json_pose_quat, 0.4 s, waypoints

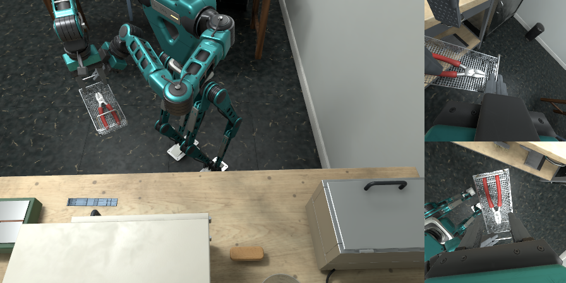R 458 43 200, -1 -1 -100, 96 -28 -1, 56. L 408 -39 140, 63 -36 -69, -27 -93 24, 4. Camera 714 815 923, -41 -39 -83, -69 73 0
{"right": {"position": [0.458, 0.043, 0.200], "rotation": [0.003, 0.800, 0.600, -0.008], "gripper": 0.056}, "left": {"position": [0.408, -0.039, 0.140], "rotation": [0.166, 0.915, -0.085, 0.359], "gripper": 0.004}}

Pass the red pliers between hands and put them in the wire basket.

{"left": {"position": [0.421, 0.085, 0.135], "rotation": [0.080, 0.912, 0.103, 0.389], "gripper": 0.000}}
